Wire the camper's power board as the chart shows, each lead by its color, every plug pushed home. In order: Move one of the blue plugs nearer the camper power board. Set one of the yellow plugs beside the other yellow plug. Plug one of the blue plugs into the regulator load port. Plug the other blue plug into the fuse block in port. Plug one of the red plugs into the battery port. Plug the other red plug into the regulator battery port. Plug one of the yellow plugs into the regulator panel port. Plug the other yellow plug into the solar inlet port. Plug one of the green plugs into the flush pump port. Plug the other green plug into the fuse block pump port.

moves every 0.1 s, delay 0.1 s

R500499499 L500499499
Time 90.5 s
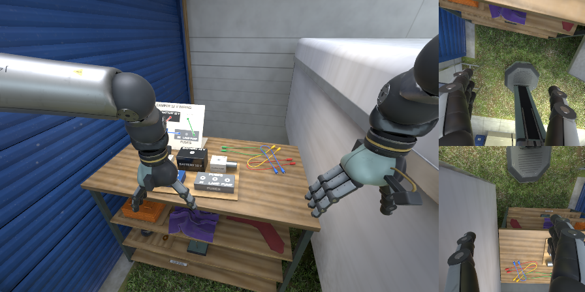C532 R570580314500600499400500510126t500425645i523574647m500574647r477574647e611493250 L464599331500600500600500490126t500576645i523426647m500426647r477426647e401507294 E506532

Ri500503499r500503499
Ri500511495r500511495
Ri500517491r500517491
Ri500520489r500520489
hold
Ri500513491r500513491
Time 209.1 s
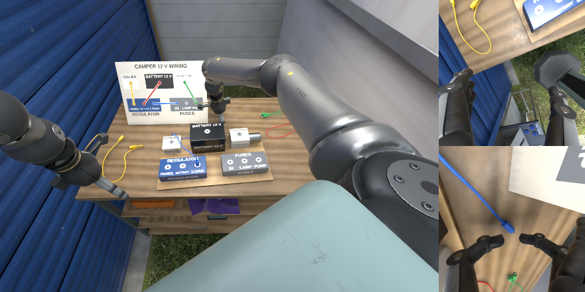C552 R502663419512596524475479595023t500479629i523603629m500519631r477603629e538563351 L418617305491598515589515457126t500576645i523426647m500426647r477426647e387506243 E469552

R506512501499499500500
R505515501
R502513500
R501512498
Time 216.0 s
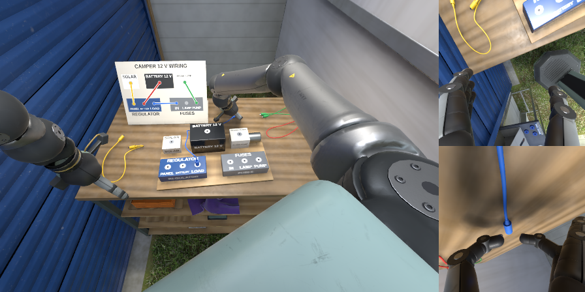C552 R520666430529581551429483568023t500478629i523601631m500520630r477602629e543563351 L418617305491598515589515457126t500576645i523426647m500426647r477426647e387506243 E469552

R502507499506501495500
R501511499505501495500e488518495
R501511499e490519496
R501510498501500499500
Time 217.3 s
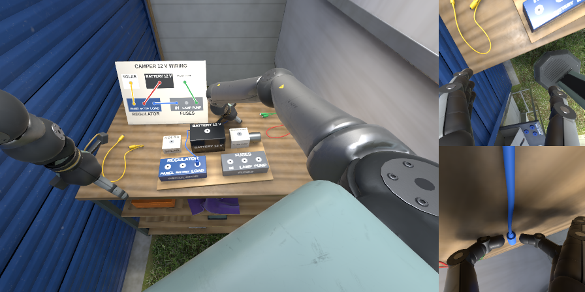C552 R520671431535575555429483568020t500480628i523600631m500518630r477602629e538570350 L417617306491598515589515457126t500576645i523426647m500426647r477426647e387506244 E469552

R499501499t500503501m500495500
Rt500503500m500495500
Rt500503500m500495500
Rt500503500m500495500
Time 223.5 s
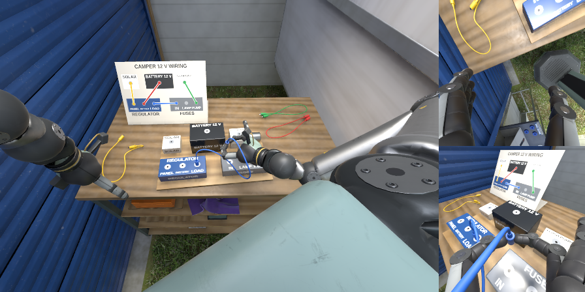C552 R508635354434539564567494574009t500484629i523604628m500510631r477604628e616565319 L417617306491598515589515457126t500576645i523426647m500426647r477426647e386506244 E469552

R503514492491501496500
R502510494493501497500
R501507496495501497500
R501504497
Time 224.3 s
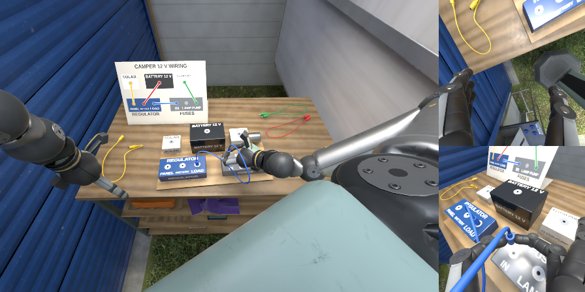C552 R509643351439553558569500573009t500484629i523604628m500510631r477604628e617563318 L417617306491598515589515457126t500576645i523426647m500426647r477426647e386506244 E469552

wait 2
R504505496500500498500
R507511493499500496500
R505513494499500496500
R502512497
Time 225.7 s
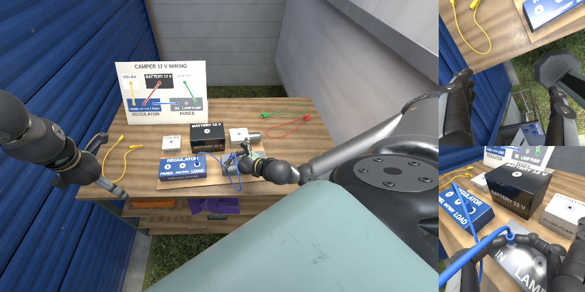C552 R512654349441556558569498573009t500484628i523604628m500511631r477604628e614567322 L417617306491598515589515457126t500576645i523426647m500426647r477426647e386506244 E469552

R501511498
R501511498
hold
Rr500500499
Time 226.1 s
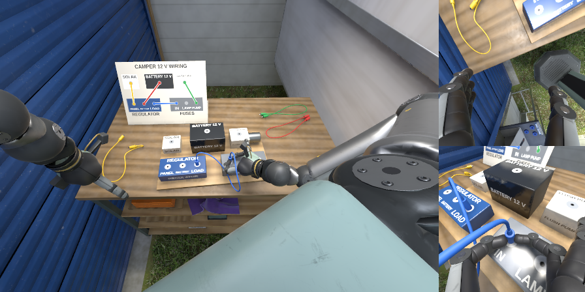C552 R512656349441556558569498573009t500484628i523604628m500511631r477604628e613569322 L417617306491598515589515457126t500576645i523426647m500426647r477426647e386506244 E469552

R501505498r500502497
Rr500501498
Rr500500499
R501502498r500503498
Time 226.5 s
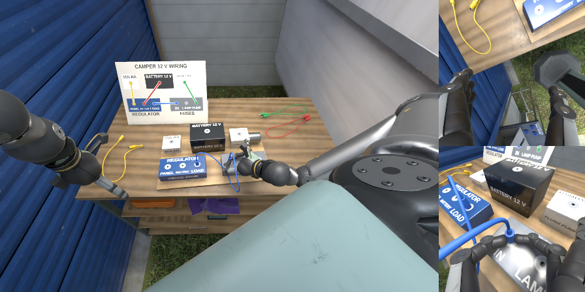C552 R512656349441556558568497573009t500484628i523604628m500510631r477603628e613569322 L417617306491598515589515457126t500576645i523426647m500426647r477426647e386506244 E469552

R500501498500501500500r500500501
hold
R501501498500500501500r500496503
R501503498r500498501
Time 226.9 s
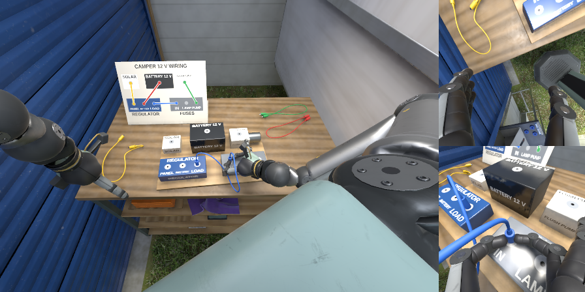C552 R512656349441556558569497573009t500484629i523604628m500510631r477605626e613569322 L417617306491598515589515457126t500576645i523426647m500426647r477426647e386506244 E469552

R500505498r500500499
R500508498r500498502
R501509498r500497503
R501509498r500496504
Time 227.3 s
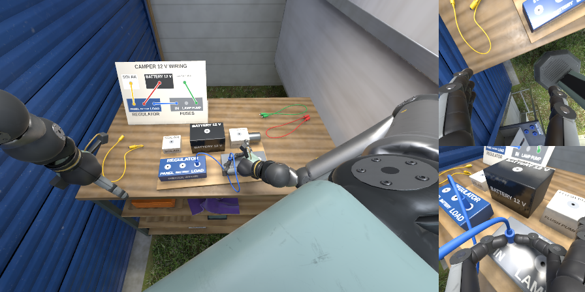C552 R512656350441555559568496573009t500484628i523604628m500511631r477605626e612570323 L417617306491598515589515457126t500576645i523426647m500426647r477426647e386506244 E469552

hold
hold
R500504498499500500500t500501500i500499501m500491494r500499501
R500500498500500500500t500498501m500507500r500498502
R500499498t500494502m500512500r500498502
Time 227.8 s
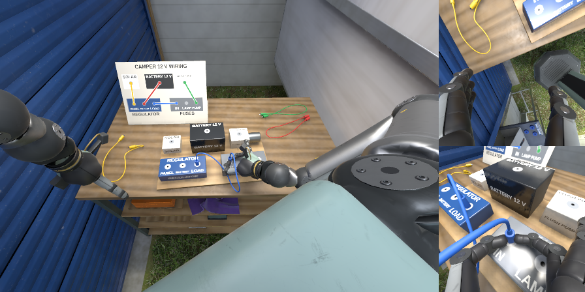C552 R512656349442556559568495573009t500484629i523603628m500510631r477605627e612570323 L417617306491598515589515457126t500576645i523426647m500426647r477426647e386506244 E469552

R502498496t500493501m500514500
R509496491501501502500t500493501m500508501r500497503
R517494487502501501500t500498499m500501500r500497503
R522494488504503501500m500498500
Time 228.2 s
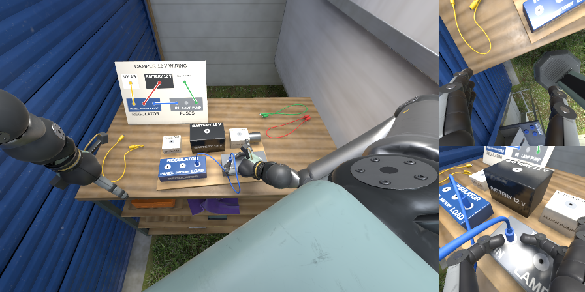C552 R514655347441555560569495573027t500478630i523603629m500522630r477603628e615569320 L417617306491598515589515457126t500576645i523426647m500426647r477426647e387506244 E469552

R523494492507505501500r500498502
R522491500510506498500t500501500m500498500r500500499
R522489509513506494500m500499500r500501499e500510496
R516486524513505486500
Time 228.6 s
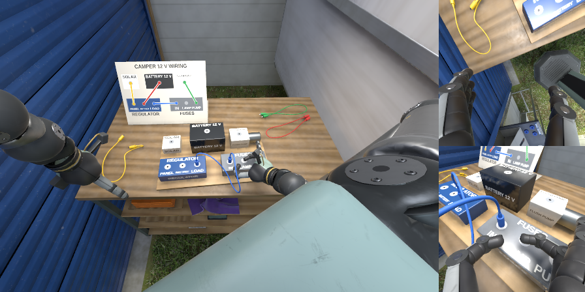C552 R523652346445549568572487568024t500478629i523603629m500520630r477601631e615570319 L417617306491598515589515457126t500576645i523426647m500426647r477426647e386506244 E469552

R509484537512504479500
R504482545512503475500
R503483545510503473500
R504483546508503472500
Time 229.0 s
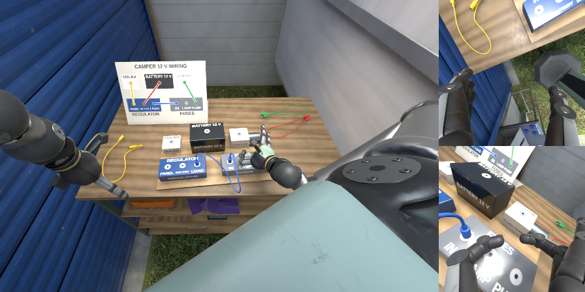C552 R529646361463548580567455559023t500479629i523603629m500520630r477603629e615570319 L417617306491598515589515457126t500576645i523426647m500426647r477426647e386506244 E469552

R506485543506502473500
R509488536504501477500
R510491526502501482500
R510494519501501486500
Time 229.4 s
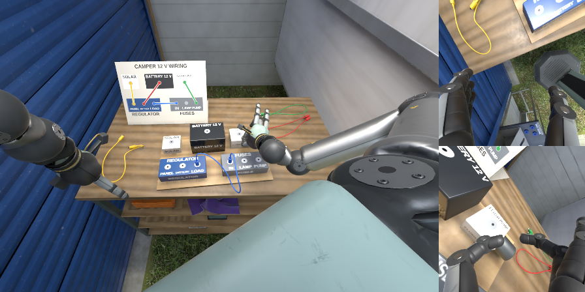C552 R532640380484550585545427551023t500479629i523603629m500520630r477603629e613567322 L417617306491598515589515457126t500576645i523426647m500426647r477426647e387506244 E469552

R509495516500501489500
R509496514499500490500
R509497511499500490500
R509498510499500491500
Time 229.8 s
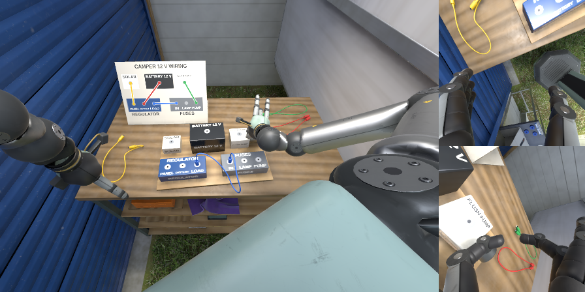C552 R536638389495552585529419551023t500479629i523603629m500520630r477603629e614563321 L417617306491598515589515457126t500576645i523426647m500426647r477426647e386506244 E469552

R509499510499500491500
R511499510498500491500
R511499510498500491500
R513499511497500490500
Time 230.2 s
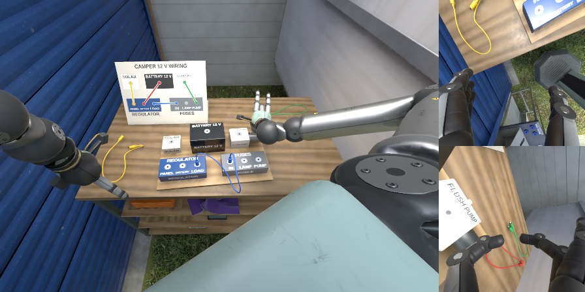C552 R540638394502553585520417552023t500479629i523603629m500520630r477603629e614562322 L417617306491598515589515457126t500576645i523426647m500426647r477426647e386506244 E469552

R515500512496500490500
R519500515496500488500
R522501516495500486500
R530503520492500483500e490501511
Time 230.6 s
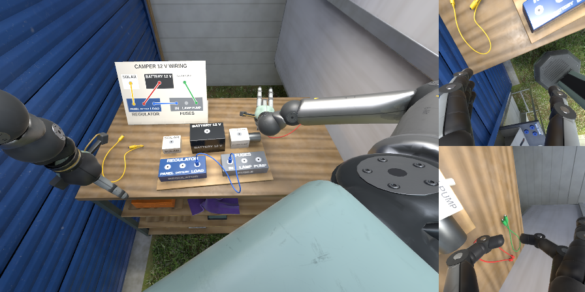C552 R548638401511556582504417556023t500479629i523603629m500520630r477603629e612562324 L417617306491598515589515457126t500576645i523426647m500426647r477426647e386506244 E469552

R539504523489500480500e489500512
R545505525487499478500e489500511
R547507525485499478500
R550507525484499478500
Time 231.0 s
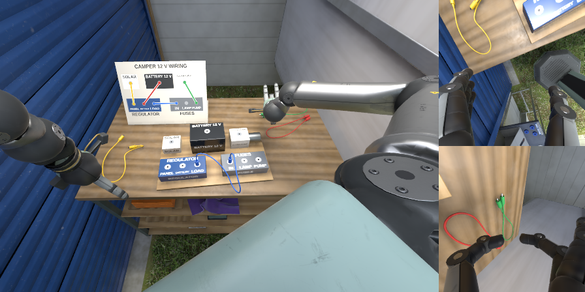C552 R566641412529563572479431569023t500479629i523603629m500520630r477603629e608562328 L417617306491598515589515457126t500576645i523426647m500426647r477426647e386506244 E469552

R550508524484498480500
R551510522484497482500
R551513519484496484500
R550518512486493490500
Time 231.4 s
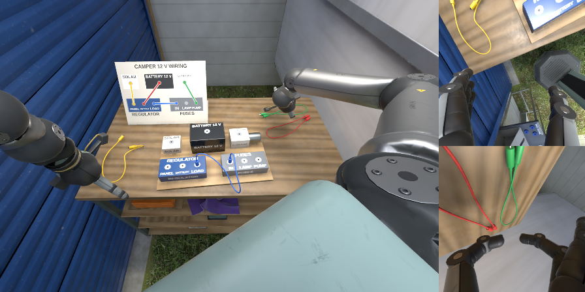C552 R586645422544568559462455581023t500479629i523603629m500520630r477603629e605563331 L417617305491598515589515457126t500576645i523426647m500426647r477426647e386506243 E469552

R550522507488491495500
R546525500491489501500
R540526495493488505500
R530520494496490506500
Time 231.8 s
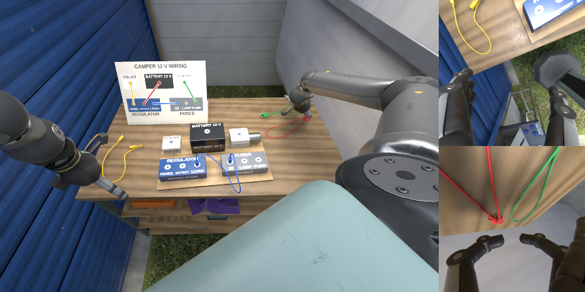C552 R607655426543574551448474582023t500479629i523603629m500520630r477603629e607564329 L417617305491598515589515457126t500576645i523426647m500426647r477426647e386506243 E469552

R521514495498492505500
R509506497
R503501497500499501500
hold
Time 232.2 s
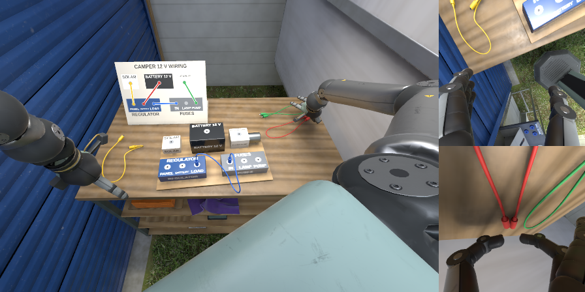C552 R617662424533579552441475576023t500479629i523603629m500520630r477603629e611563325 L417617305491598515589515457126t500576645i523426647m500426647r477426647e386506243 E469552

hold
hold
R497499495
R493501491
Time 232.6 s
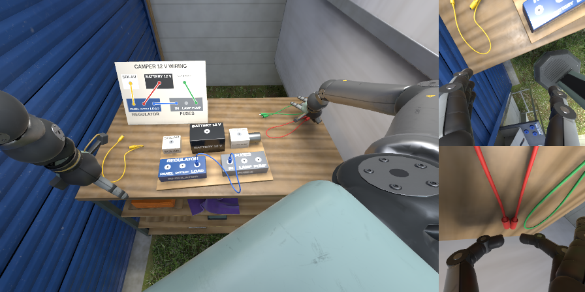C552 R617662424532579552441474576023t500479629i523603629m500520630r477603629e611563325 L417617305491598515589515457126t500576645i523426647m500426647r477426647e386506243 E469552

R492506490
R493510492
R495513494
R498513496
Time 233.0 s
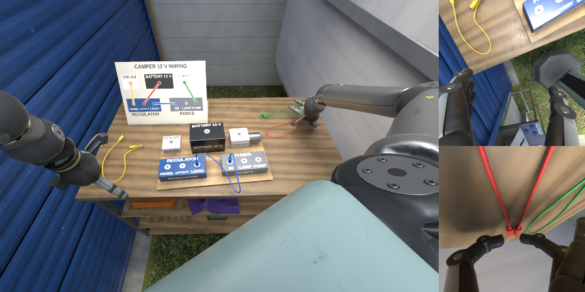C552 R614667421532579552441474576023t500479629i523603629m500520630r477603629e611564325 L417617305491598515589515457126t500576645i523426647m500426647r477426647e386506243 E469552

R500511498e493503507
R501508500e494503505
R504503503e494505505
R508503504
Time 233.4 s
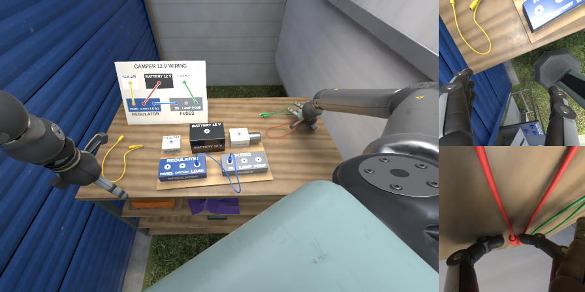C552 R615671421533579552441475577022t500479628i523603629m500520630r477603629e609566327 L417617305491598515589515457126t500576645i523426647m500426647r477426647e386506244 E469552

R510503506
R511503507501500501500t500499501
R509503506
R507503504t500498502
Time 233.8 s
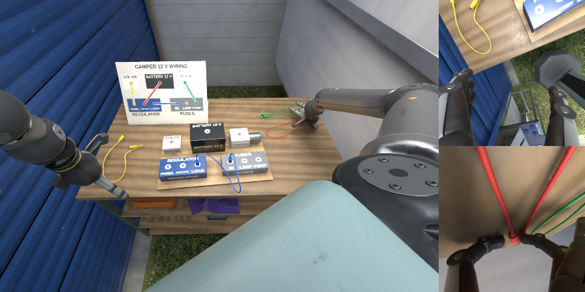C552 R619671424533579551441474577022t500480628i523603629m500520630r477603629e608567328 L417617306491598515589515457126t500576645i523426647m500426647r477426647e387506244 E469552

hold
R502504499
R501504499
Rt500497502
hold
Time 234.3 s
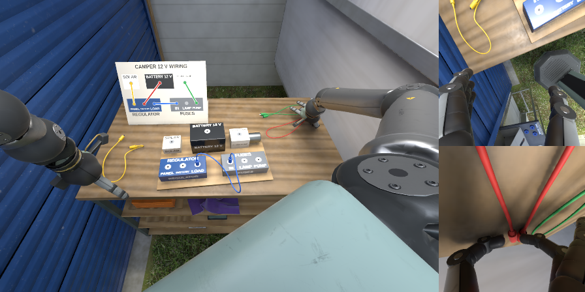C552 R619671425533579551441474577022t500480628i523603629m500520630r477603629e607567329 L417617306491598515589515457126t500576645i523426647m500426647r477426647e387506244 E469552

hold
R495502494499499500500
R489500489495499500500
R487500489489498501500t500497502
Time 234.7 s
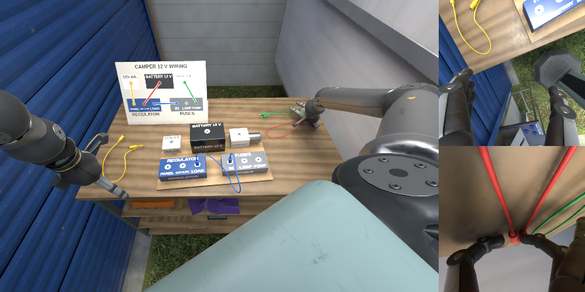C552 R617671423533581548441478577023t500479629i523603629m500520630r477603629e607566328 L417617306491598515589515457126t500576645i523426647m500426647r477426647e386506244 E469552

R488500491485498501500
R493502494489499500500
R498503498
R505504502
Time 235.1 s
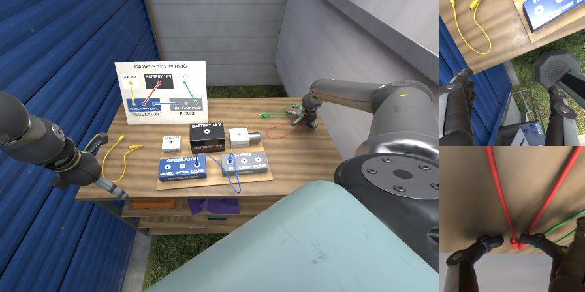C552 R614672421532588536439489579024t500478629i523603629m500520630r477603629e603568332 L417617305491598515589515457126t500576645i523426647m500426647r477426647e387506243 E469552

R509504505
R511504506
R510504506
R509503505
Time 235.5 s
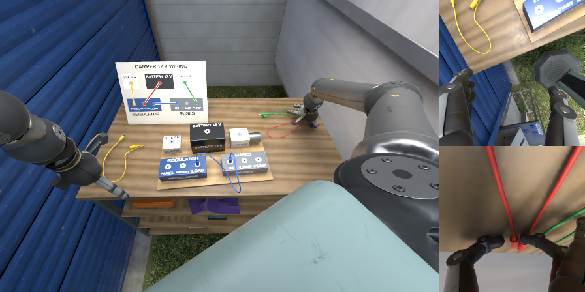C552 R617672423532588536440489579023t500479628i523603629m500520630r477603629e601569334 L417617306491598515589515457126t500576645i523426647m500426647r477426647e387506244 E469552

R508503504
R505504502
Rt500497504
hold
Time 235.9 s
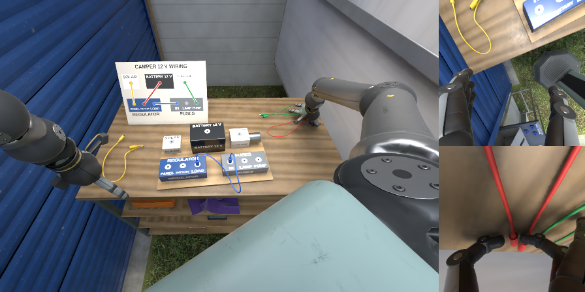C552 R619672425532588536440489579022t500480627i523603629m500520630r477603629e599570335 L417617306491598515589515457126t500576645i523426647m500426647r477426647e387506244 E469552

hold
R502503499t500501502m500497500
Rt500503501m500495500
R502502500
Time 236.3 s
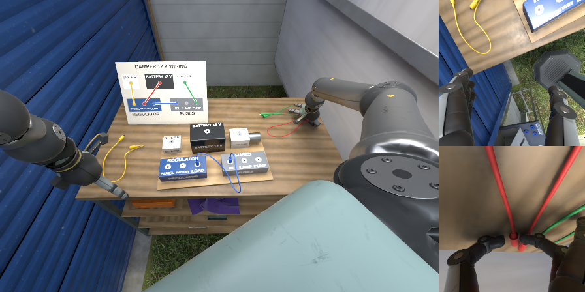C552 R619672425532588536440490579019t500481627i523603629m500518630r477603629e599570334 L417617306491598515589515457126t500576645i523426647m500426647r477426647e387506244 E469552

R501501500m500495500
Rt500502502m500495500
Rm500495500
Rt500502502m500500501
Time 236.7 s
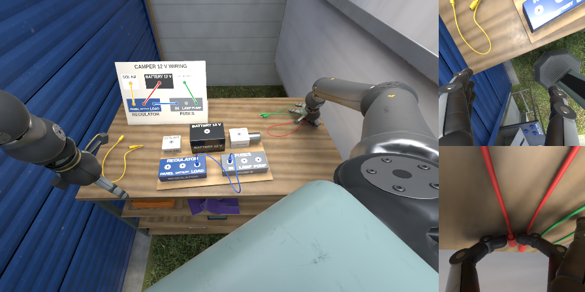C552 R620672425532588536440489579011t500484628i523603629m500513631r477603629e599570334 L417617306491598515589515457126t500576645i523426647m500426647r477426647e386506244 E469552

Rt500501500i500499501m500495498r500499501
Rt500507496i500496504m500486491r500495504
Rt500512493i500494505m500478485r500494505
Rt500513492i500494505m500477484r500494505
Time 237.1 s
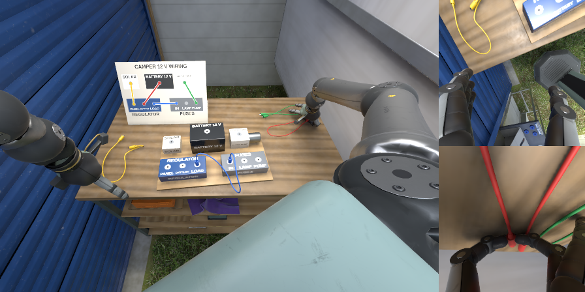C552 R620672425532588536440489579009t500485627i523601630m500512630r477600631e599570334 L417617306491598515589515457126t500576645i523426647m500426647r477426647e386506244 E469552

R499500499t500513493i500494505r500494505
Ri500494505r500494505
Ri500494505r500493505
Rt500514492i500494505m500477484r500493505
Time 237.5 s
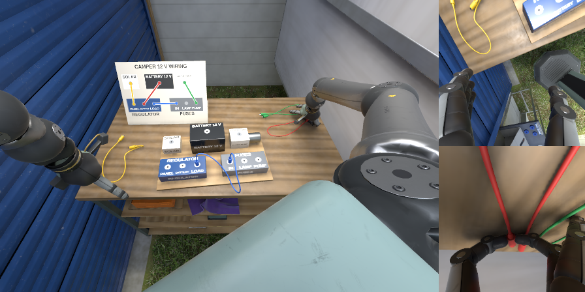C552 R619672425532588536440489579009t500485628i523596635m500511630r477594637e600570334 L417617306491598515589515457126t500576645i523426647m500426647r477426647e386506244 E469552

Ri500505496r500505496
Ri500511490r500508494
Ri500512489r500507494
Rr500507494
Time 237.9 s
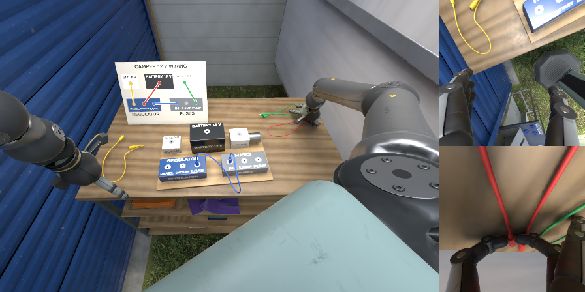C552 R619672425531588537440489579009t500485628i523602630m500512631r477596634e600570334 L417617306491598515589515457126t500576645i523426647m500426647r477426647e386506244 E469552

Ri500502498r500507494
Ri500498502
hold
hold
hold
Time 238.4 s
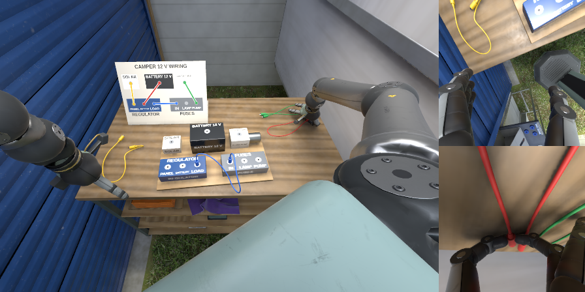C552 R619672425532588537440489579009t500485628i523603629m500512631r477603628e600570334 L417617306491598515589515457126t500576645i523426647m500426647r477426647e386506244 E469552

hold
R500492498
R499481498
R490469497501500501500
R479462495503501501500
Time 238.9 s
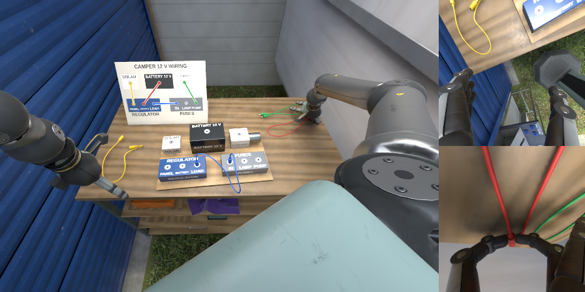C552 R619667424531588536439489579009t500485628i523603629m500512631r477603628e601568332 L417617305491598515589515457126t500576645i523426647m500426647r477426647e386506243 E469552

R469457494504502501500
R462457493505502502500
R459458494505502503500
R458457494505502503500
